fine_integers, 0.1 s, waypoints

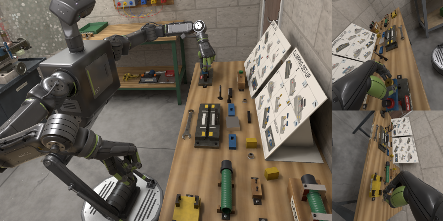R 452 -450 201, 35 -20 -91, 40 91 -4, 0, tips 14 38 123, 19 49 125, 6 44 68, -10 41 60, -22 40 55. L 442 462 97, -1 -1 -100, -53 85 0, 22, tips 26 -28 124, 23 -65 125, 4 -65 125, -10 -42 56, -22 -42 52. Base. Camera 748 -837 703, -34 77 -54, 94 33 -12
45237,-44959,20144,5546,26817,-1727,0,1381,3761,12315,1883,4855,12486,612,4376,6812,-984,4140,6031,-2176,3964,5477,44234,46219,9673,8705,-30051,83,2221,2552,-2815,12359,2337,-6525,12467,438,-6546,12455,-977,-4226,5608,-2226,-4168,5151,0,0,0

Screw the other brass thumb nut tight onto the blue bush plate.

45207,-44952,20154,5547,26816,-1724,0,1480,3930,12195,1821,4980,12476,613,4377,6827,-999,4160,6052,-2101,4009,5547,44254,46330,9710,8604,-30080,70,3321,1952,-2215,12459,2348,-7072,12556,538,-7146,12555,-977,-4126,5808,-2126,-3968,5451,-3,2,10
